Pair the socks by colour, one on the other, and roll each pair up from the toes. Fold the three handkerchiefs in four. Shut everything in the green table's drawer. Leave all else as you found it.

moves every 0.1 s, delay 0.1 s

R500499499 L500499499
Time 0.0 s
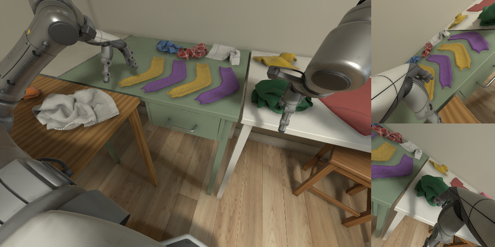C545 R571577337500600500549500587104t509490633i525612635m507613635r489613631e632531268 L445567381500600500451500413104t509510633i525388635m507387635r489387631e373569318 E530546

R500498499 L500498499
R500494499e500496500 L500494498e500495501
R501489499e500491500 L501488498e500489500
R501484498e500486501 L501483498e501484500
R500481498e500482501 L500480499e501481500
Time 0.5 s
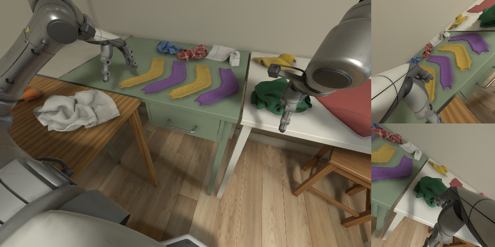C545 R571577337500600500549500587104t509490633i525612635m507613635r489613631e632531268 L445567380500600500451500413104t509510633i525388635m507387635r489387631e373568318 E530546

R500477499e499478501 L500477499e500478501
R500472499e499476500 L500472499e500474502
R501473499e499477500 L500472498e500474502
R501478498e500481500 L500477498e500479501
R500482498e500483501 L501481499e501482501
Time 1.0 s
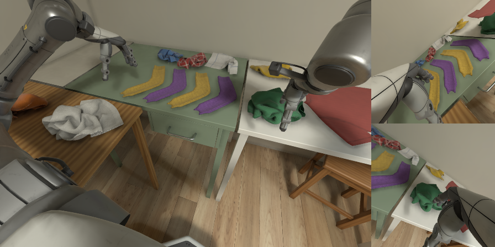C545 R571575337500600500549500587104t509490633i525612635m507613635r489613631e632529268 L445565380500600500451500413104t509510633i525388635m507387635r489387631e373567319 E530546

R500479499e500480501 L501479499e501479501
R500477499e499478501 L500477499e500477500
R500478498e500480501 L500478498e500479500
R500478498e500480501 L500478498e500479501
R500479499e500481501 L501478499e500479501
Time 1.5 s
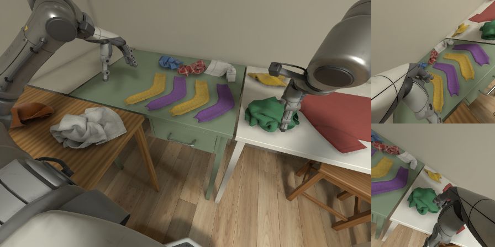C545 R571575337500600500549500587104t509490633i525612635m507613635r489613631e632530268 L445565380500600500451500413104t509510633i525388635m507387635r489387631e373567319 E530546

R501478499e500480501 L500477499e500478501
R500478499e500479501 L500477498e500478501
R500479499e500480501 L500478498e500479501
R500480498e500482501 L501480498e500480501
R501481498e500482501 L501481499e500481500
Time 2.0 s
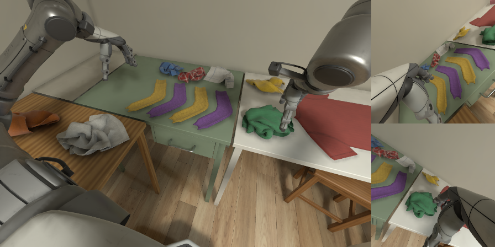C545 R571575337500600500549500587104t509490633i525612635m507613635r489613631e632529268 L445565380500600500451500413104t509510633i525388635m507387635r489387631e373567319 E530546

R501479499e500480501 L500479499e500479500
R500477499e500478501 L500476498e500477501
R500478498e500480501 L500477498e501479501
R500478498e500480501 L500478498e501478501
R501476499e500478501 L501476499e500476501
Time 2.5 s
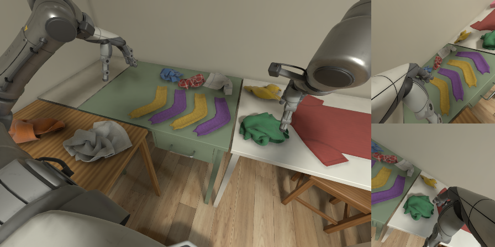C545 R571576337500600500549500587104t509490633i525612635m507613635r489613631e632530268 L445565380500600500451500413104t509510633i525388635m507387635r489387631e373568318 E530546

R501476499e500478501 L501476499e500476501
R500479498e500480501 L500479498e500479500
R500485498e500483501 L500484498e500483499
R500490499e500489501 L500489498e500489500
R501494499 L500494498
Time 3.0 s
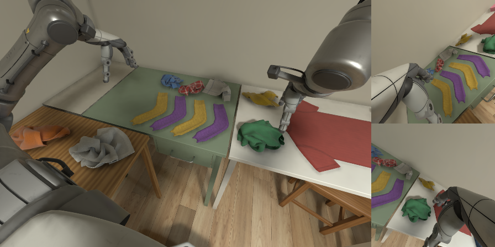C545 R571577337500600500549500587104t509490633i525612635m507613635r489613631e632530268 L445567380500600500451500413104t509510633i525388635m507387635r489387631e373569318 E530546

hold
hold
hold
hold
E493512
L501498499 E478536
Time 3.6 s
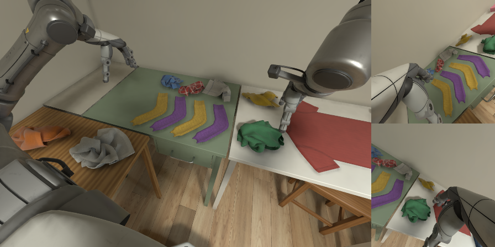C546 R570576337500600500549500587104t509490633i525612635m507613635r489613631e632530268 L444566380500600500451500413104t509510633i525388635m507387635r489387631e373568317 E529546

E462563
E453576
E459568
hold
hold
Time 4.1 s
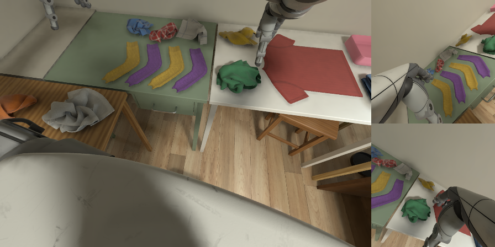C564 R549571354500600500531500595104t509490633i525612635m507613635r489613631e622525298 L416561372500600500469500405104t509510633i525388635m507387635r489387631e359563297 E518564

hold
hold
hold
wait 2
B501500502
B507502509
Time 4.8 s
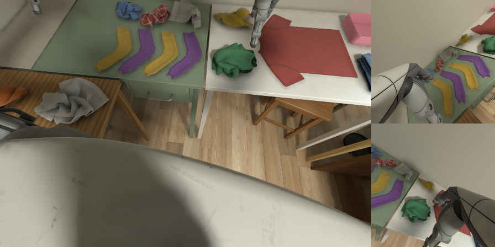C566 R547571355500600500530500595104t509490633i525612635m507613635r489613631e621524300 L415560371500600500470500405104t509510633i525388635m507387635r489387631e358562295 E517566

B517505520
B528509531
B536511541
R499501502 B543514550
B549516558
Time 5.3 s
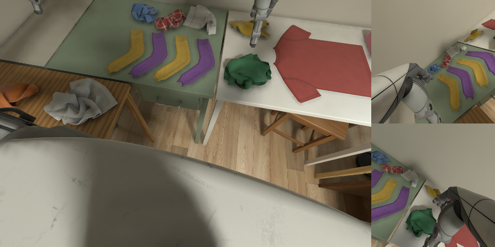C566 R547571356500600500530500595104t509490633i525612635m507613635r489613631e621525300 L414561372500600500470500405104t509510633i525388635m507387635r489387631e358562296 E517566

B552518562
B553518563
B553518562
B551517561
B546516555
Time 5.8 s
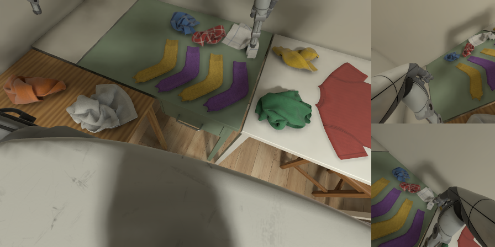C566 R547571355500600499530500595104t509490633i525612635m507613635r489613631e621524300 L414561371500600500470500405104t509510633i525388635m507387635r489387631e358562294 E517566

B541513548
B533510539
B524507529
B514505516
hold
